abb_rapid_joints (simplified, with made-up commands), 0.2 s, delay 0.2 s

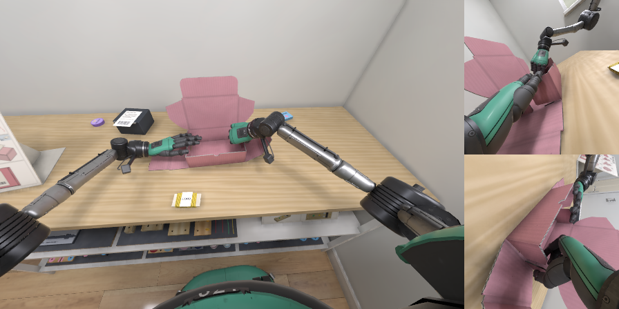R joints 44 37 -47 97 48 -53 -59, 591 -121 43, 65 -20 -73, 11 98 -17, 10, tips 15 29 124, 15 65 126, 6 43 74, -10 40 66, -22 39 59. L joints 54 34 -59 53 140 -67 -95, 550 111 6, 1 -62 -79, -17 78 -61, 31, tips 57 -103 74, 26 -143 97, 4 -153 102, -17 -142 101, -40 -121 86. Torso joints 284. Base. Head -8 43. Camera 116 -12 487, 66 -11 -74, -14 -99 1
T_ROB_R: MoveAbsJ [43.8,37.3,-46.7,97.2,47.7,-53.4,-58.9], v10, fine, tool0;
T_ROB_R: g_MoveTo 10.4;
T_ROB_R: Set_thumb [14.5,28.7,124.3];
T_ROB_R: Set_index [15.3,65.1,125.8];
T_ROB_R: Set_middle [5.9,42.9,73.6];
T_ROB_R: Set_ring [-9.7,40.3,65.8];
T_ROB_R: Set_little [-21.5,39.4,59.1];
T_ROB_L: MoveAbsJ [53.5,34.0,-58.8,53.0,139.9,-66.7,-94.9], v10, fine, tool0;
T_ROB_L: g_MoveTo 30.5;
T_ROB_L: Set_thumb [56.8,-102.9,74.0];
T_ROB_L: Set_index [26.4,-143.3,96.9];
T_ROB_L: Set_middle [4.1,-153.5,101.9];
T_ROB_L: Set_ring [-17.2,-142.5,100.7];
T_ROB_L: Set_little [-40.2,-121.5,85.9];
Set_torso [284.1];
Set_base [0.0,0.0,0.0];
Set_head [-8.3,43.2];

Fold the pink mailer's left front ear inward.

T_ROB_R: MoveAbsJ [49.0,38.3,-42.2,96.4,63.1,-63.9,-59.3], v150, fine, tool0;
T_ROB_R: g_MoveTo 29.1;
T_ROB_R: Set_thumb [15.1,16.8,124.3];
T_ROB_R: Set_index [14.4,77.7,125.6];
T_ROB_R: Set_middle [5.7,43.1,73.5];
T_ROB_R: Set_ring [-9.7,40.3,65.9];
T_ROB_R: Set_little [-21.3,39.4,59.2];
T_ROB_L: MoveAbsJ [53.2,33.7,-59.3,52.5,139.1,-66.4,-95.9], v40, fine, tool0;
T_ROB_L: g_MoveTo 34.7;
T_ROB_L: Set_thumb [58.1,-98.8,80.1];
T_ROB_L: Set_index [26.5,-143.4,96.7];
T_ROB_L: Set_middle [3.9,-153.8,101.5];
T_ROB_L: Set_ring [-17.4,-145.3,96.8];
T_ROB_L: Set_little [-40.2,-119.4,88.4];
Set_base [0.0,0.1,0.0];
